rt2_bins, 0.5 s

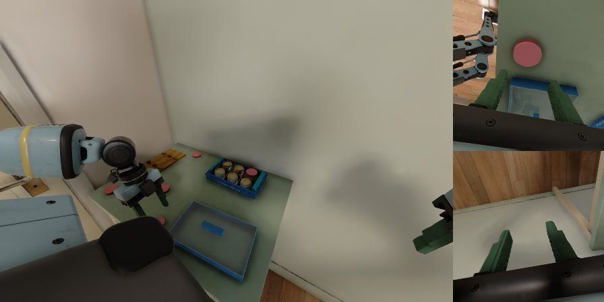R 495 -128 543, 14 4 -99, -24 97 0, 50. L 259 419 398, 6 -28 -96, 97 22 0, 59. Base. Head 41 32. Camera 180 59 802, 64 56 -53, 66 -75 0

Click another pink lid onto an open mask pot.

0 128 128 128 128 128 128 140 121 130 112 128 128 125 118 128 128 128 128 128
